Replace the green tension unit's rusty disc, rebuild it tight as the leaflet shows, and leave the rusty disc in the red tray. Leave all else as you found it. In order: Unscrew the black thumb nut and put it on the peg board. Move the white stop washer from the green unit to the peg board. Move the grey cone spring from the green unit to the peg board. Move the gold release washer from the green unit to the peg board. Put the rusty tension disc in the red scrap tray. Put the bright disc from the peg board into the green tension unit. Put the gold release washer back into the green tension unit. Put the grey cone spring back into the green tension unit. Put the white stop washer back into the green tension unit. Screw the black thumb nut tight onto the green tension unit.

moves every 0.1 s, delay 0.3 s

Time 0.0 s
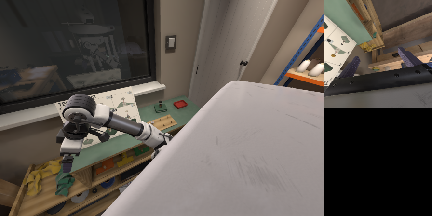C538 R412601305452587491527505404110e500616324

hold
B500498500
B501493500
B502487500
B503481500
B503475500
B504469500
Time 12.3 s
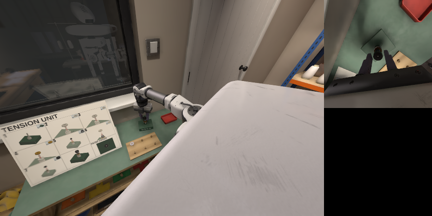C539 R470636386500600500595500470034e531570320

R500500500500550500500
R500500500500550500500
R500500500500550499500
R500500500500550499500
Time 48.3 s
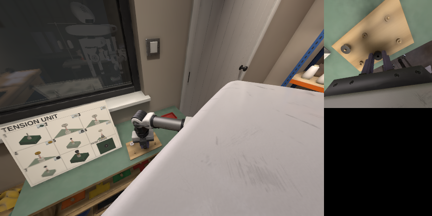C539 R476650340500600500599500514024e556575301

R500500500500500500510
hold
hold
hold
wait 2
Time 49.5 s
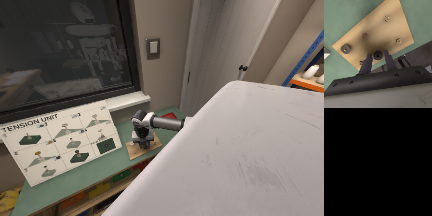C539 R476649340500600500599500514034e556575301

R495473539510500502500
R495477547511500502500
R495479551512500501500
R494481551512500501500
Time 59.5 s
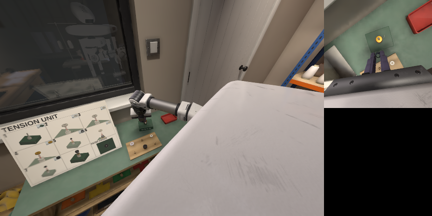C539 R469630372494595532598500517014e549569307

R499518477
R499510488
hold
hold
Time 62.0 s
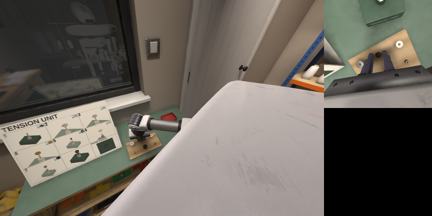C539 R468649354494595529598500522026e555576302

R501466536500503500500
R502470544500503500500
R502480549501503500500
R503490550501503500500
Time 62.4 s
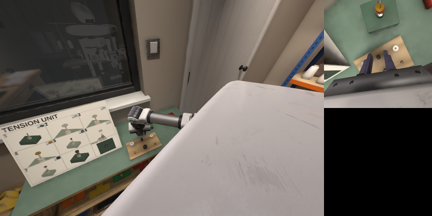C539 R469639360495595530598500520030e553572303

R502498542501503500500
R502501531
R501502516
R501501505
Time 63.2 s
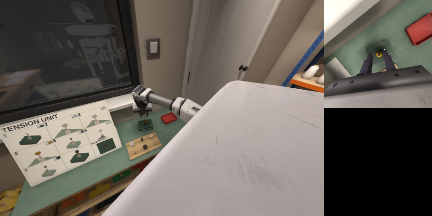C539 R470630388496595531599500514030e542570313

R500519500
R499518500
R500515500
R500510500
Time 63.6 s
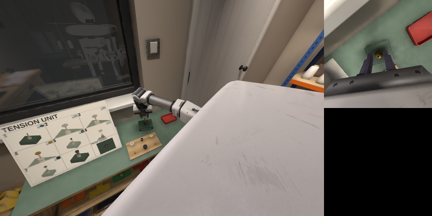C539 R470634388496595531599499514030e542572313

R500505500
hold
hold
R500500500500500500486
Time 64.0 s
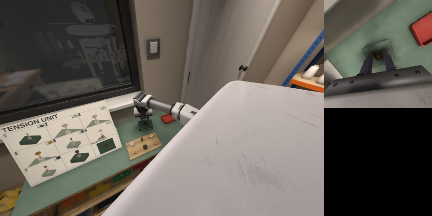C539 R470640388496595531599499514030e542575313

hold
hold
hold
hold
hold
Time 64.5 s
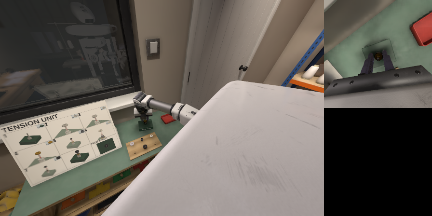C539 R470640388496595531599499514020e542575313

R500492500500500500496
R500483500
R500477500
R501476498
R508481486499502500500
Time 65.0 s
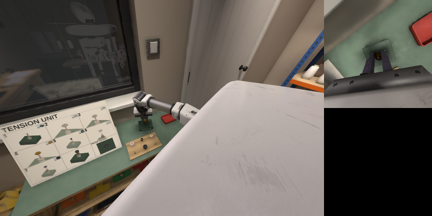C539 R470638388496595531599499514020e542574313

R514488473499504500500e519493483
R519501463498505500500e525499478
R521512459498506500500
R522519458498506500500
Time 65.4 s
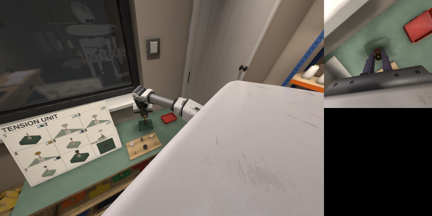C539 R472629384497595531599499512020e544569311

R521522458498505500500
R520523458498505500500
R520522461498505500500
R516518469498504500500
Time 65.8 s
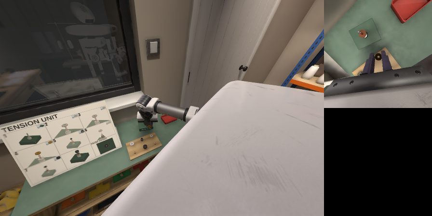C539 R481634367499596529600500503020e555569300

R511513478499503500500
R506507489
hold
R500500500
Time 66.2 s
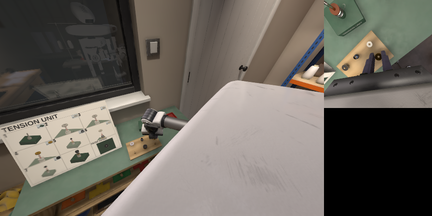C539 R489643352501596527600500497020e564571289

hold
R500500500
R500506500
R500512500
R500513500
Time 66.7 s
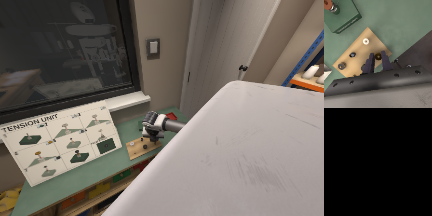C539 R490644350501596527600500496020e566572287

R500511500e502510500
R500506500
hold
hold
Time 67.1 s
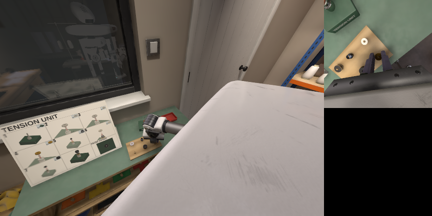C539 R490648350501596527600500496020e566574288

hold
R500500500500500500515
R499500500500500500510
hold
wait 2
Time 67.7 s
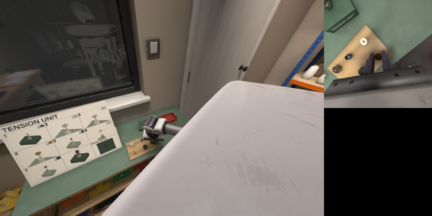C539 R490650350501596527600500496020e566576288

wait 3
R500496500
R499490502500500500504
R495480510500498500500
R490473521501496500500
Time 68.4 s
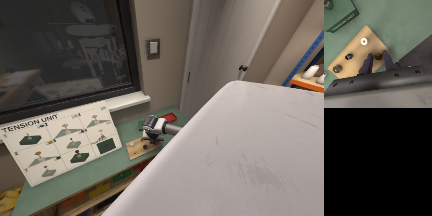C539 R490649350501596527600500496030e566576288

R484472531501495500500
R480475538501495500500
R479477542502495500500
R478479542502495500500
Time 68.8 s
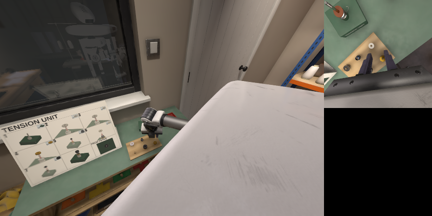C539 R487640356500596527600500500034e563572291

R478486543502495500500
R478493543502495500500
R482499535501496500500
R487502525501497500500
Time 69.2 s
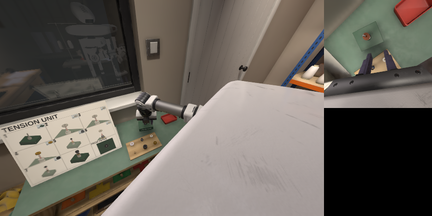C539 R477631374498596529600500508034e553568302

R494502513
hold
hold
hold
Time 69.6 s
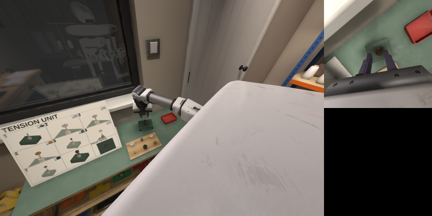C539 R470630388497595530599500513034e543569312

R500510500
R500520500e501513501
R500523500
R500521500
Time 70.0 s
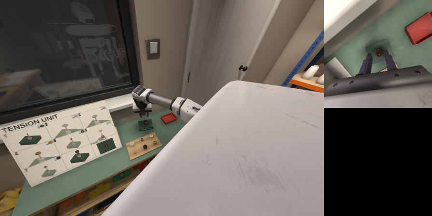C539 R470631388497595530599499513034e542570312

R500516500
R500510500
hold
hold
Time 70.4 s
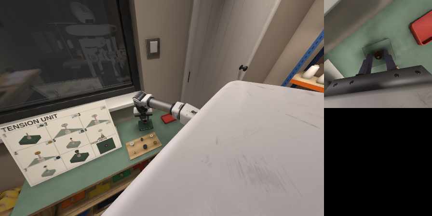C539 R470639388497595530599499513034e542574313

R500500500
hold
R500500500500500500487
hold
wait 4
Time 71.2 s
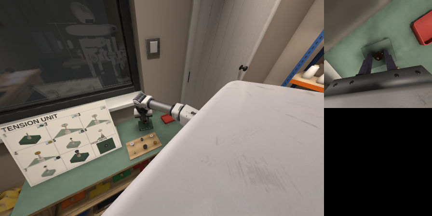C539 R470641388496595530599500513034e542575313

hold
R500500500500500500496
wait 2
R500491500
R500482500
R500475500
R503474501
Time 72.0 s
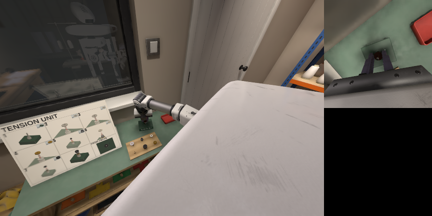C539 R470641388496595530599500513024e542575313

R516480506500503500500
R531488513500506500500
R542501517500508500500
R546511518500508500500
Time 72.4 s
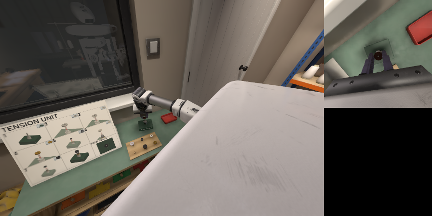C539 R470632388497595530599499513024e543571312

R548517518500508500500
R547519518500508500500
R546520518500507500500
R544520518501507500500
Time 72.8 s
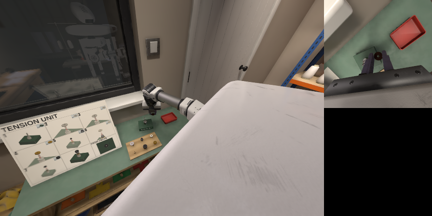C539 R487631395500595530600500503024e547571309

R536516514501506500500
R526511509500504499500
R513505505500502499500
hold
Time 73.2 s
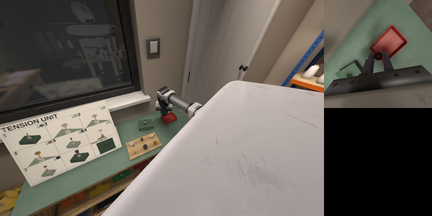C539 R507639403503595530600500491024e550576307

R500500501
hold
R500501500
R500508499
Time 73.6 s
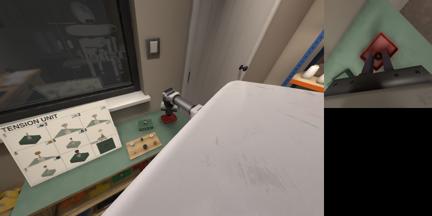C539 R514643406504595530599499487024e551578306

R500516500e502512501
R500519500
R500518500
R499514500
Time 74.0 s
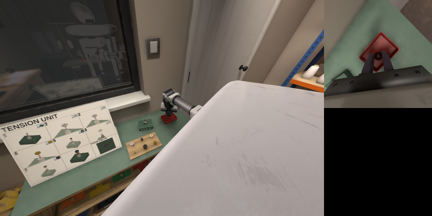C539 R514645406504595530599499488024e551578307

R500509500
R500504500
R500502500500500500514
R500501500500500500508
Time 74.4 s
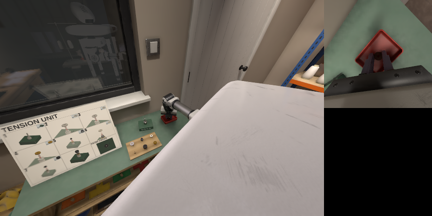C539 R513652406504595530599499488024e550583307

hold
hold
hold
hold
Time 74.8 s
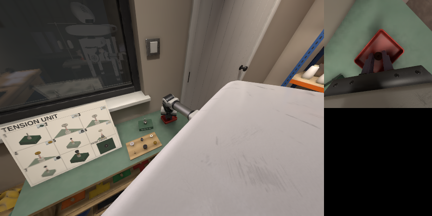C539 R513653406504595530599499488024e550584307

hold
hold
R500488500
R498476499
R489473490500496500505
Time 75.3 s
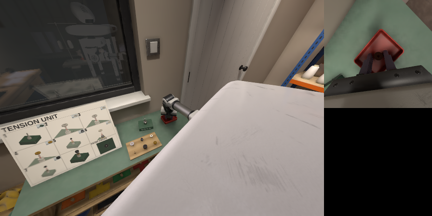C539 R514653406504595530599499487032e550584307

R479478479500493500500
R470486470500492500500
R464495465500493500500
R461500463500493500500
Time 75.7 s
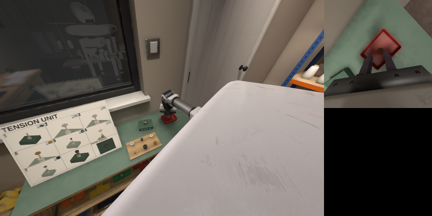C539 R510644403503595530600499491032e551580306

R461501463499492500500
R461501462499492501500e502501498
R461501462499492501500
R461503463500493500503
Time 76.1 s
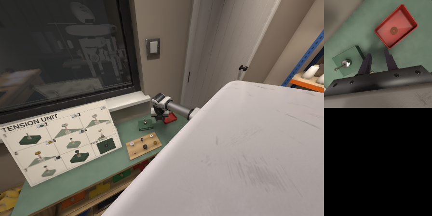C539 R495641387500595531600499502037e555575302

R461505463500493500500
R461505462499492500500
R461504462499492500500
R461504463500492501494e489504511
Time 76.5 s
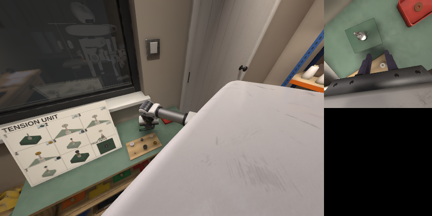C539 R478643371496595531599499514037e555575302

R463505465500493501500
R471504472500494500500
R479503480499496500504
R489501489
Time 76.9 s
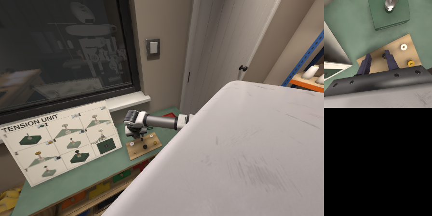C539 R462645354492595530597500525040e552575305

R497501496500499500500
R500500500
hold
hold
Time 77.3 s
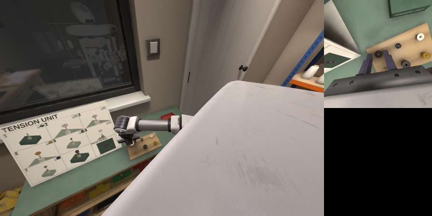C539 R454645346491595529595500530034e547575309

hold
R500506500
R500511500
R500512500
R500509500
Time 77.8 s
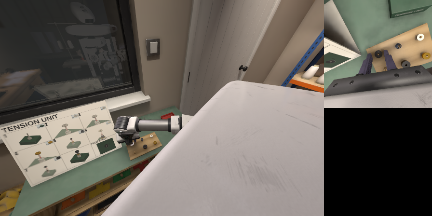C539 R454646347491595530595500530034e547575309

R500505500
R500502500
hold
R500500500500500500487
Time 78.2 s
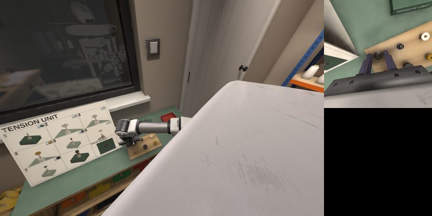C539 R454650347491595530595500530034e547578310

hold
hold
hold
hold
hold
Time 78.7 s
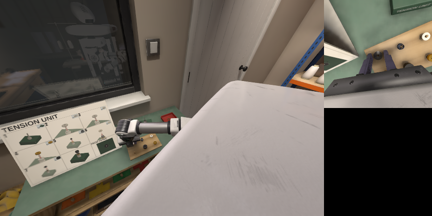C539 R454650347491595530595500530025e547578310

R500492500500500500496
R501483502
R505475511500502500500e502491497
R509471523500504500500
R513473534500505500500
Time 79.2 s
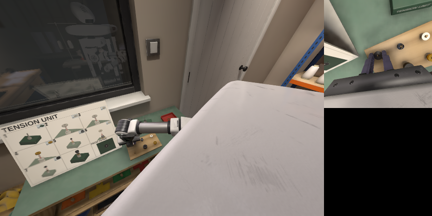C539 R454649347491595530595500530024e547577310

R517477541500505500500
R518480544500505500500
R518481545500506500500
R518486545500506500500
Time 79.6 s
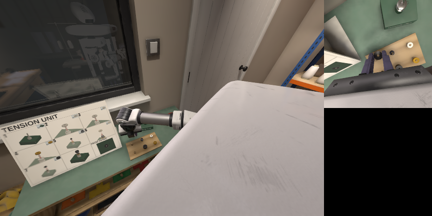C539 R458638356492595530597500526024e548572309

R518492544501505500500
R515497536501504500500
R511500526
R505500513501501500500
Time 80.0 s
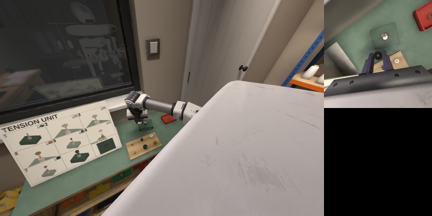C539 R465630375495595529598500517024e545569310

R501500504
hold
hold
R500507500
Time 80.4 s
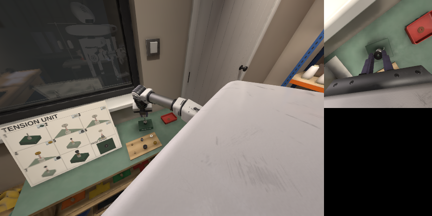C539 R470629387496595530599500514024e543570312

R500512500
R500513500
R500511500
R500512499
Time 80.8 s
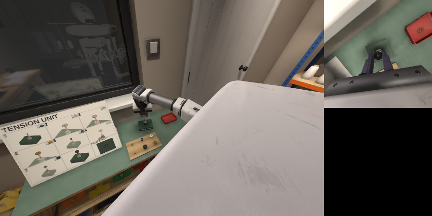C539 R470630387496595531599500513024e543571312

R500515500
R500517500
R500516500
R500509500e501508500
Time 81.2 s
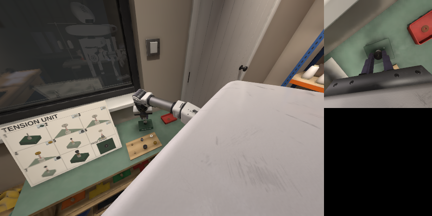C539 R470636387496595531599500514024e543573312

R500503500
hold
R500500500
R500500500500500500515
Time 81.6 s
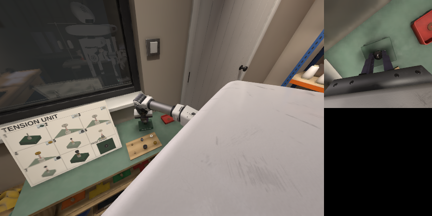C539 R470642387496595531599500514024e543577313

R500500500500500500510
hold
hold
hold
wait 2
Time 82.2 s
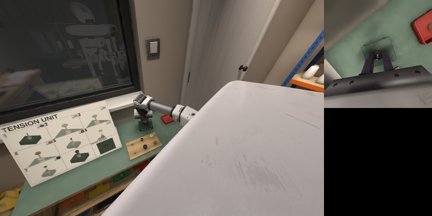C539 R470642387496595531599500513024e543577313

hold
R500493500
R500485500
R500477500
R501474498500500500496
R508478485500502500500
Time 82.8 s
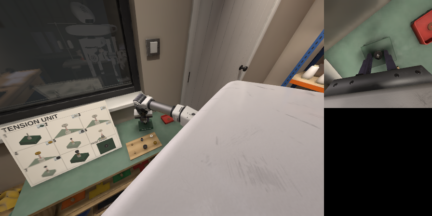C539 R470641387496595531599500513034e543576313

R516486471500505500500
R520499462499506500500
R521511460499505500500
R521520460500505500500
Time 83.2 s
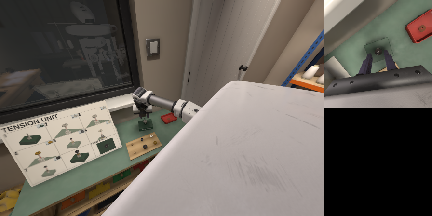C539 R471631384496595531599500512030e545571310

R521524460500505500500e524509473
R520525461499505500500e522512474
R519523464499505500500
R515519471499504500500
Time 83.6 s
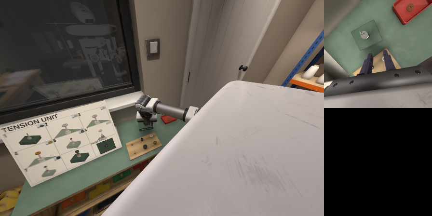C539 R481634368499595532600500504030e557570299

R510513480500503500500
R505507489
hold
hold
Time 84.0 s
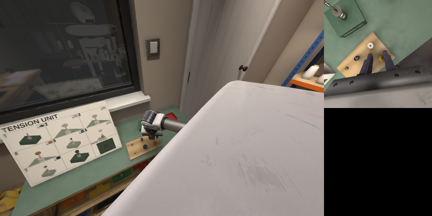C539 R489644353501595531600500497030e565574288

hold
R500504501
R500508501
R500509500
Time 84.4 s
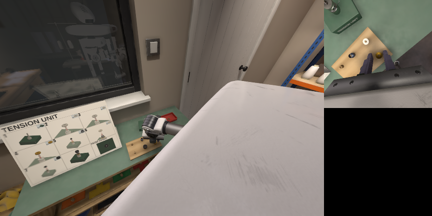C539 R490645350501595531600500496030e567574286

R500507500
R500505500
hold
hold
